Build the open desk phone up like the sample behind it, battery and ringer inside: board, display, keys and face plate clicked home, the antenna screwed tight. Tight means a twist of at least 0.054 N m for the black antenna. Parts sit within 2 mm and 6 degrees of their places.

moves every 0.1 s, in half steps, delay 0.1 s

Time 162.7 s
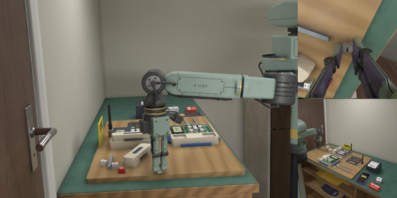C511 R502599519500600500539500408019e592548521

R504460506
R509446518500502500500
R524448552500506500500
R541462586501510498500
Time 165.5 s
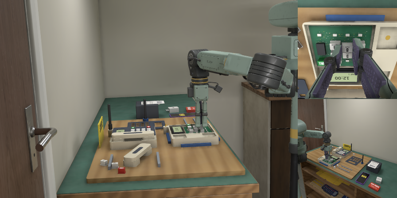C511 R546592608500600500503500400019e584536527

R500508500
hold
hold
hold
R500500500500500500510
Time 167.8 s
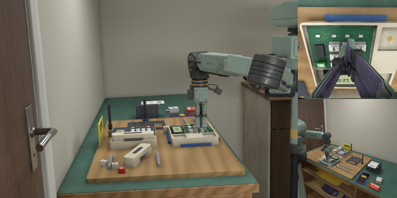C511 R546594608500600500503500400000e584536527

R500510500
R500510500
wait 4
R500500500
R496490498500498500522
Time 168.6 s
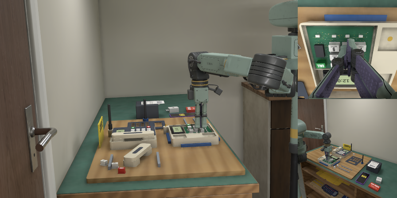C511 R546594608500600500503500400000e584536527

R483472485500494500500
R462458468500488500500
R432466447500480500500
R409478427500474500500
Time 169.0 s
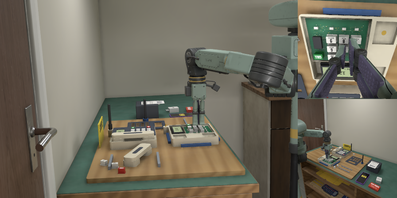C511 R542589605500600500507500400010e586534526

R398490417500470500500
R394496416500468500500
R392500415499466502500
R394502416497464501500
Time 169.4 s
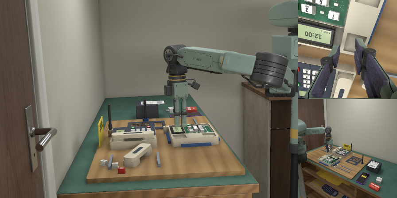C511 R520586589500600501528501404028e585535526

R392500415497462501500
R392500415497464501500
R390500414499464502500
R393502418498464504500
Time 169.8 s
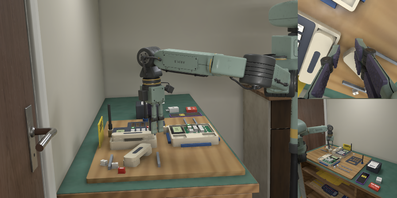C511 R498586571501600501553500415028e577536530

R392504415496464503500
R397504419496468503500
R409508427496474503500
R416514435498478504500
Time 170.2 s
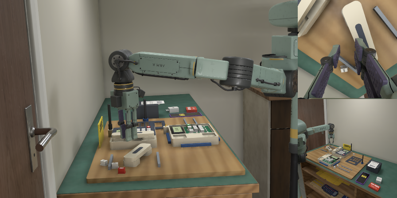C511 R475586553501600501572500431028e563537540

R429520446498482504500
R446528461496484503500
R465530476496490503500
R483518490497496501500
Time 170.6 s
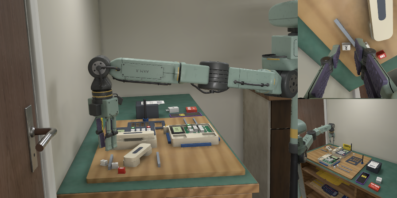C511 R460591541501600501582500443028e547543557

R495504497497498501500
R498500499
hold
hold
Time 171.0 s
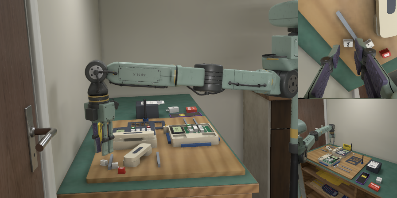C511 R459592540500600500583500444028e546543558

R500512500
R501522498
R502532496500498500500
R501530498
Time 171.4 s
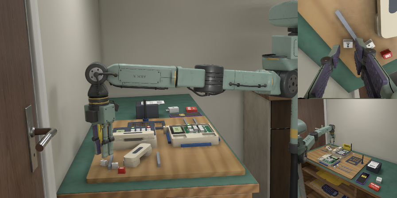C511 R459594540500600500583500444028e547544557

R500522500
R499512502
R500506500
R500504500500500500489
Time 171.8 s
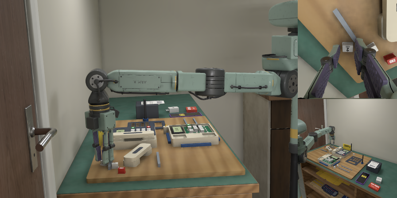C511 R459599540500600500583500445028e547546556

hold
hold
hold
R499504502502500501495
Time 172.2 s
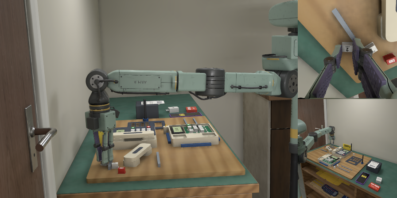C511 R459599539500600500583500445020e547546556

hold
hold
R499496502
R499484502500502500500
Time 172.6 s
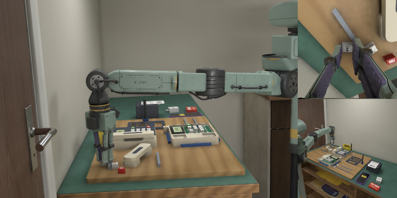C511 R459599539500600500583500445019e547546555

R505460507500506500500
R515438514500512500500
R535432533500518500500
R557440552500522500500
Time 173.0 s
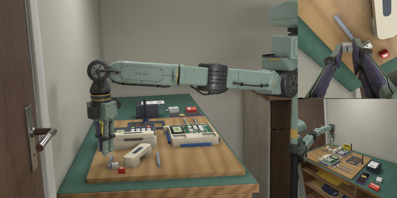C511 R461590542500600500580500439019e549542554

R576456568501526498500
R592472582503530499500
R598488587504534497500
R598496587502536496500
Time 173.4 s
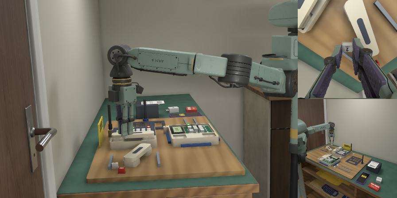C511 R478582557498600499566500425019e564535540

R598500592502536496500
R602502593504538497500
R601500591504536497500
R599500590502536496500e531490486
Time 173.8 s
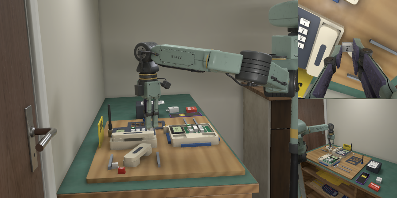C511 R500581576499600499543500410019e576533532

R599502594501536498500
R599502594501534498500
R595508588502532496500
R596518586502530496500
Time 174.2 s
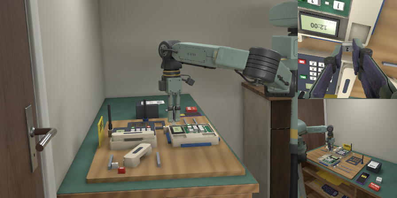C511 R524582597499600499516499401019e582531529

R575528570503524499500
R550536548503518499500
R524530525
hold
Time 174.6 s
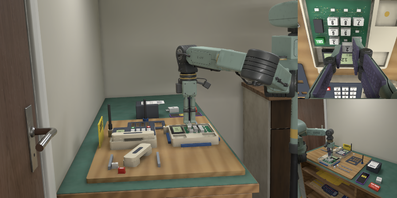C511 R535588608499600499503499400019e580533530

hold
hold
hold
R500510500500502500500
R500518500
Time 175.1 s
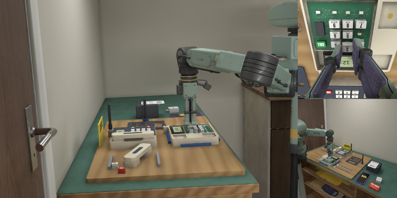C511 R535589608500600500503500400019e580534529

R500518500
R500514500
R500510500
R500508500
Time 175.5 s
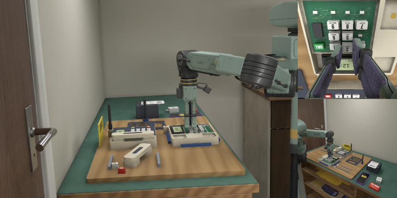C511 R535593608500600500502500400019e579536529

hold
hold
hold
R500500500500500500510
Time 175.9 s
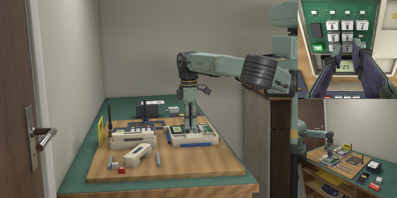C511 R535593608500600500502500400019e579536529

R500500500500500500504
hold
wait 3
R500498500
R500494500500500500476
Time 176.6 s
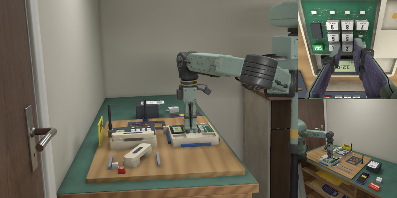C511 R535593608500600500502500400024e579536529

hold
hold
hold
hold
